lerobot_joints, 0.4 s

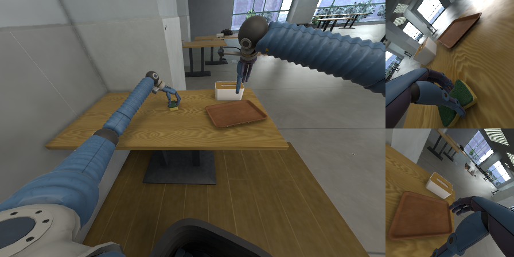R joints 105 20 -79 96 -119 92 -107, 779 76 267, 0 0 -100, 100 0 0, 116, tips 15 -27 139, 23 111 142, 6 111 142, -11 111 137. L joints 61 46 -26 68 82 -85 -52, 868 542 26, 1 0 -100, -55 84 -1, 45, tips 15 -10 144, 23 -71 143, 6 -69 142, -11 -68 138. Torso joints 235. Camera 143 38 533, 68 33 -66, 39 -92 -6
{"right_j1.pos": 104.8, "right_j2.pos": 19.9, "right_j3.pos": -79.2, "right_j4.pos": 96.3, "right_j5.pos": -118.7, "right_j6.pos": 92.4, "right_j7.pos": -107.0, "right_grip.pos": 100, "right_thumb_x.pos": 15.0, "right_thumb_y.pos": -27.0, "right_thumb_z.pos": 138.7, "right_index_x.pos": 23.0, "right_index_y.pos": 110.7, "right_index_z.pos": 142.2, "right_middle_x.pos": 6.1, "right_middle_y.pos": 110.9, "right_middle_z.pos": 142.1, "right_ring_x.pos": -10.6, "right_ring_y.pos": 111.5, "right_ring_z.pos": 137.5, "left_j1.pos": 60.7, "left_j2.pos": 45.8, "left_j3.pos": -26.2, "left_j4.pos": 68.0, "left_j5.pos": 81.6, "left_j6.pos": -85.5, "left_j7.pos": -52.1, "left_grip.pos": 39, "left_thumb_x.pos": 15.2, "left_thumb_y.pos": -9.8, "left_thumb_z.pos": 144.0, "left_index_x.pos": 23.4, "left_index_y.pos": -70.8, "left_index_z.pos": 142.8, "left_middle_x.pos": 5.7, "left_middle_y.pos": -69.5, "left_middle_z.pos": 142.0, "left_ring_x.pos": -10.5, "left_ring_y.pos": -67.5, "left_ring_z.pos": 137.8, "t1.pos": 235.0}

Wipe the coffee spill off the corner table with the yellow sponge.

{"right_j1.pos": 104.8, "right_j2.pos": 19.9, "right_j3.pos": -79.2, "right_j4.pos": 96.2, "right_j5.pos": -118.7, "right_j6.pos": 92.4, "right_j7.pos": -107.0, "right_grip.pos": 100, "right_thumb_x.pos": 15.0, "right_thumb_y.pos": -27.0, "right_thumb_z.pos": 138.7, "right_index_x.pos": 23.1, "right_index_y.pos": 110.7, "right_index_z.pos": 142.2, "right_middle_x.pos": 6.1, "right_middle_y.pos": 110.9, "right_middle_z.pos": 142.1, "right_ring_x.pos": -10.6, "right_ring_y.pos": 111.5, "right_ring_z.pos": 137.5, "left_j1.pos": 60.0, "left_j2.pos": 46.7, "left_j3.pos": -25.7, "left_j4.pos": 68.1, "left_j5.pos": 82.0, "left_j6.pos": -85.8, "left_j7.pos": -52.6, "left_grip.pos": 26, "left_thumb_x.pos": 14.5, "left_thumb_y.pos": -12.8, "left_thumb_z.pos": 144.1, "left_index_x.pos": 23.0, "left_index_y.pos": -66.9, "left_index_z.pos": 142.0, "left_middle_x.pos": 5.7, "left_middle_y.pos": -67.2, "left_middle_z.pos": 141.6, "left_ring_x.pos": -10.5, "left_ring_y.pos": -66.4, "left_ring_z.pos": 137.9, "t1.pos": 234.8}
